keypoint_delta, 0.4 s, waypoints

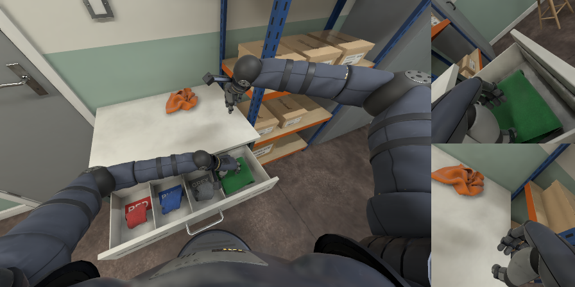R 57 373 480, 0 100 0, -10 0 100, 24, tips 15 27 124, 21 66 125, 4 67 125, -13 67 121, -28 68 110. L 68 627 305, 10 99 4, -92 11 -39, 48, tips 15 -15 124, 21 -78 126, 4 -79 125, -13 -79 122, -27 -81 109. Base. Head -5 52. Camera 1355, 0 79 62, 100 0 0

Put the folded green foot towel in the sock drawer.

R500500500499500505500500496t500500500i500500500m500500500r500500500l500499500 L502522499504501504496501501t500500500i500500500m500500500r500500500l500500500 B500500500 E500500
